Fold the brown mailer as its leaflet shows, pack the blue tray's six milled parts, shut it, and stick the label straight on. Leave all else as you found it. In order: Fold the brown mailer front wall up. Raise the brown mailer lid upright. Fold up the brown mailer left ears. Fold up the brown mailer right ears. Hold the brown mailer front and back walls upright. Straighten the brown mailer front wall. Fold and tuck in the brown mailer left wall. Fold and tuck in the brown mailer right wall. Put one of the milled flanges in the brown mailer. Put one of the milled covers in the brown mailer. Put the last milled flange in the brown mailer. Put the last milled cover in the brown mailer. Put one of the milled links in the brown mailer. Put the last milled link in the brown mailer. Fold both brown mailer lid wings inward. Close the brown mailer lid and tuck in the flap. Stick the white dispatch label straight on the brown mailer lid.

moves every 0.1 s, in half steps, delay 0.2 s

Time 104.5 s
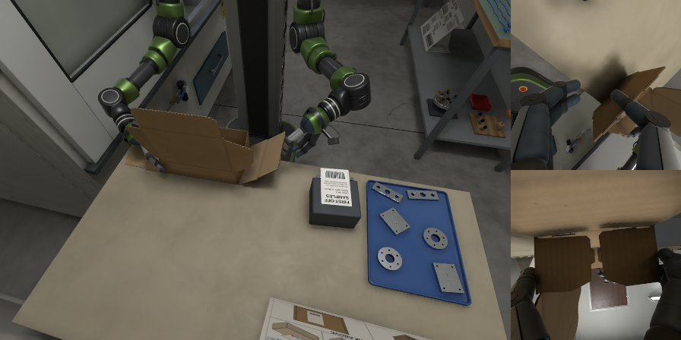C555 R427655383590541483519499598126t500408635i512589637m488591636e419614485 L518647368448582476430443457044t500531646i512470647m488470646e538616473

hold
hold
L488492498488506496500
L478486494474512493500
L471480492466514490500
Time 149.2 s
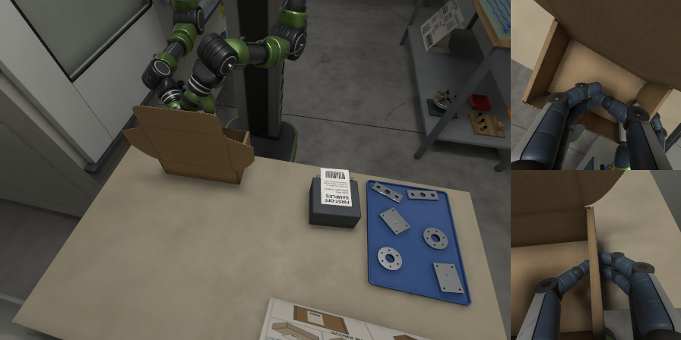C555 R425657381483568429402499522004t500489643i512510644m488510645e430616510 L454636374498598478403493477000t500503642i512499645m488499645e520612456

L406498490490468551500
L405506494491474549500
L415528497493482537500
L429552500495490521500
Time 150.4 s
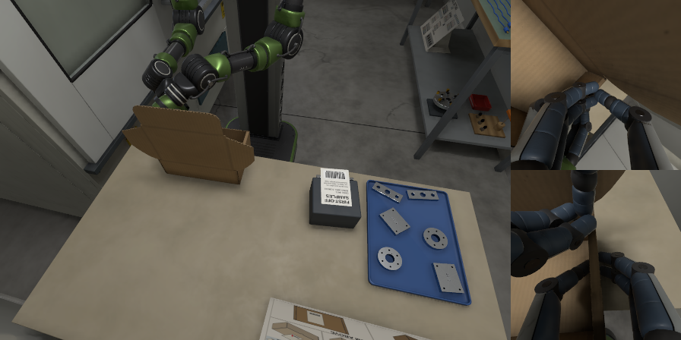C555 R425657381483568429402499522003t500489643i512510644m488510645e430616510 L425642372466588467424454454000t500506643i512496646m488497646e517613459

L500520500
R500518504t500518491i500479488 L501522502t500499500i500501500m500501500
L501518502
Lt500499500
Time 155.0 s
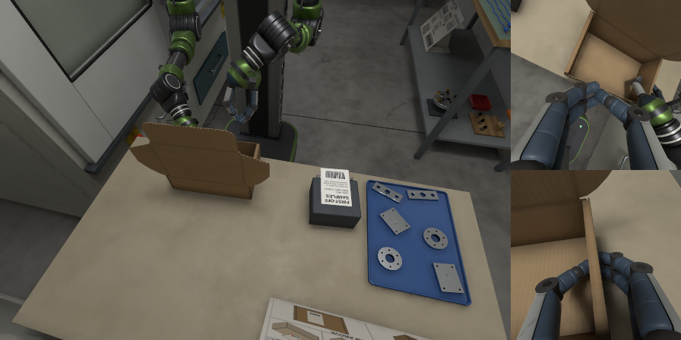C555 R434659365481569431403498524004t500488644i512509645m488510646e429616494 L488627383484589456403479492000t500506645i512497646m488499646e538616484

R521500466 L634500501477536475500
R520500469498502501500 L633498505476540477500
R515498477i500485493m500486493 L600498508481532484500
Rt500516493i500486494m500486494 L553498505489518489500
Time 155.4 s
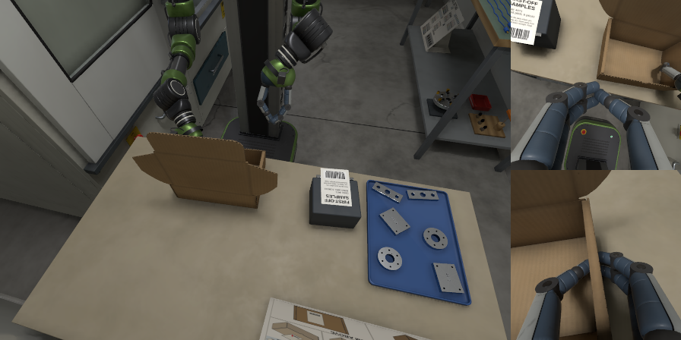C555 R438659358480569431403498525004t500488644i512509645m488510646e430615487 L512627382486584447402494517000t500506645i512497646m488498646e536616488

Ri500485493m500486493 L518500502
Rt500518492m500484493
Rt500516493i500486493m500486494 L501498502m500499500
hold
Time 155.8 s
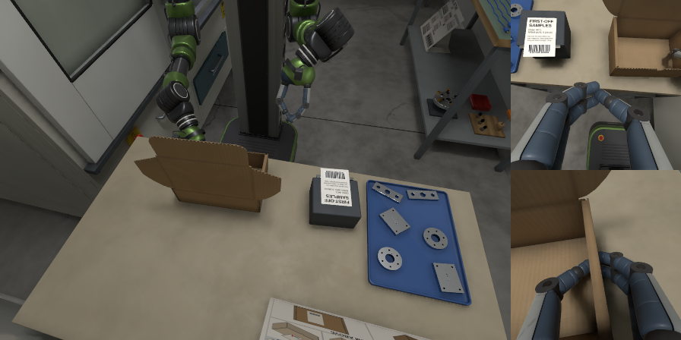C555 R439659356480569431403498526004t500488644i512509645m488510646e430615485 L519627383486582444403500525000t500506645i512497646m488498646e535616488

hold
hold
R500498504
hold
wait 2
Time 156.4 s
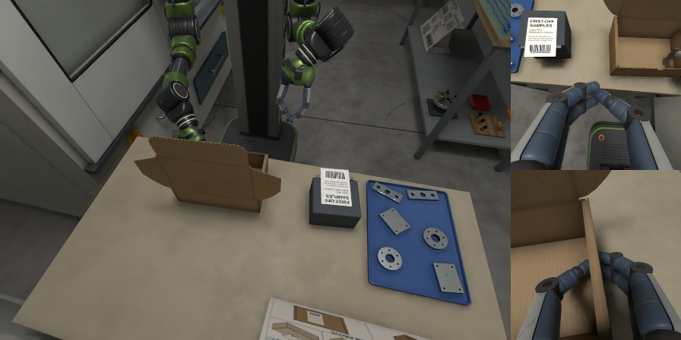C555 R439659356480569431403498526004t500488644i512509645m488510646e430615486 L519627383486582444403500524000t500506645i512497646m488498645e535616488

Rt500510496i500490496m500491496
Rt500502499i500498499m500498499
Rt500499500i500501500m500501500
Rt500498500i500502500m500502500
Rt500497500i500503500m500503500
Rt500495500i500506500m500507500
Rt500484500i500515500m500515500
Rt500485501i500516501m500516501
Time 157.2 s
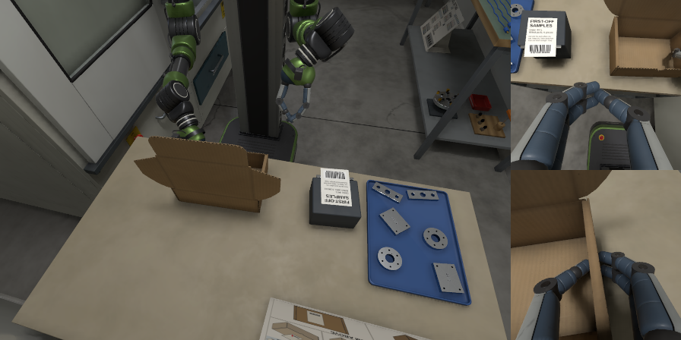C555 R439659356480569431403498526010t500485644i512511646m488512646e430615486 L519627383486582444403500524000t500506645i512497646m488498645e535616488

hold
Ri500507501m500506500
hold
hold
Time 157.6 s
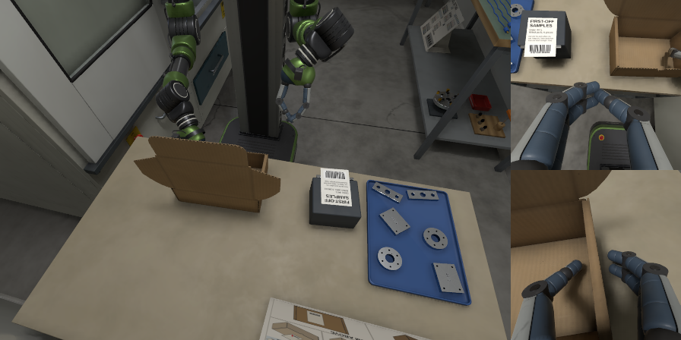C555 R439659356480569431403498526040t500470645i512527646m488528647e430615486 L519627383486582444403500524000t500506645i512497646m488498645e535616488

R500486504501500497500
R502448510502500495500
R502412521507500491500
R498392533512498487500
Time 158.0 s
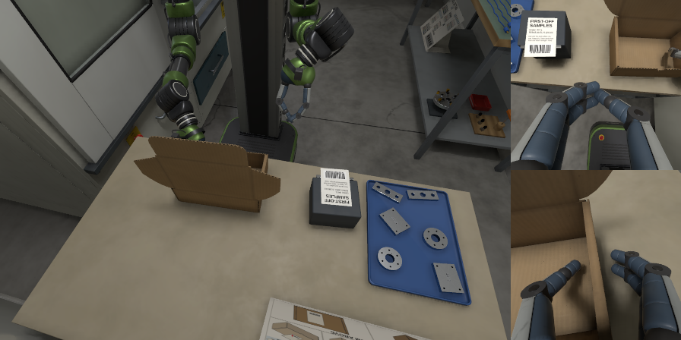C555 R439656357481570431403499526044t500469645i512530647m488530647e430615486 L519627383486582444403500524000t500506645i512497646m488498645e535616488

R483396545517498483500
R456418556516498485500
R432444568515500490500
R415464574511500496500
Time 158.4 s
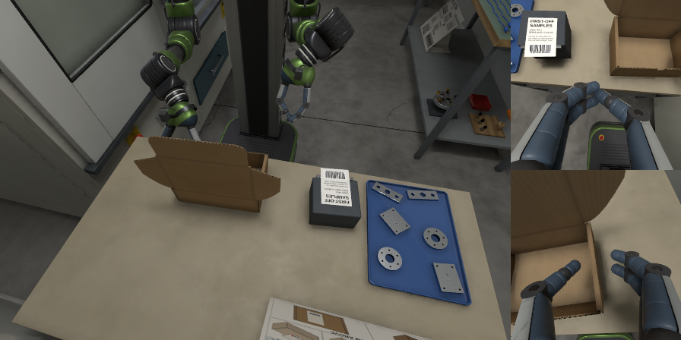C555 R438640363488576436403505525044t500469645i512530647m488530647e429615487 L519627383486582444403500524000t500506645i512497646m488498645e535616488

R411474580508500499500
R413480584507500502500
R417484589508502503500
R422484591506502504500
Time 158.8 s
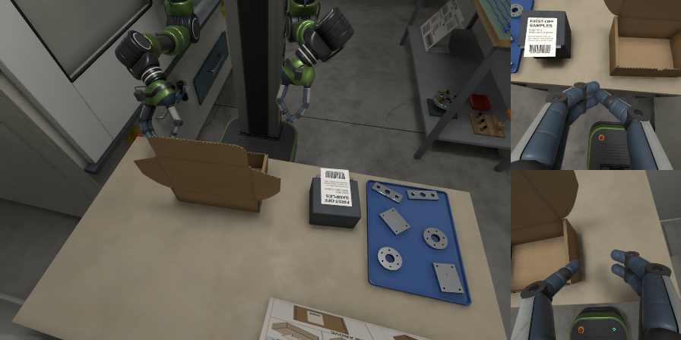C555 R422633378490580441403506525044t500469645i512530647m488530647e427616496 L519627383486582444403500524000t500506645i512497646m488498645e535616488

R426484596504500505500
R432484600504500505500
R438484604504498505500
R445482606504498505500
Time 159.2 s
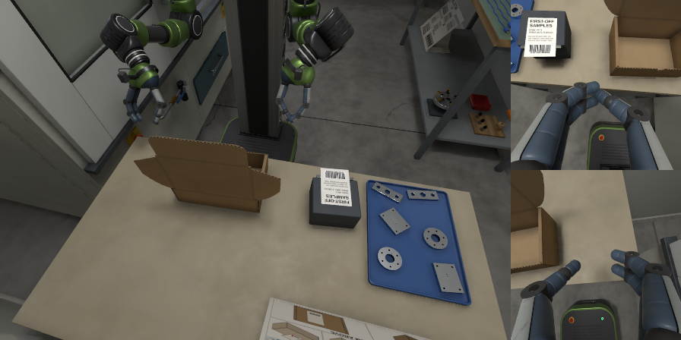C555 R409630395488581443403504525044t500469645i512530647m488530647e429617505 L519627383486582444403500524000t500506645i512497646m488498645e535616488

R455484597502498506500
R472488565
hold
hold
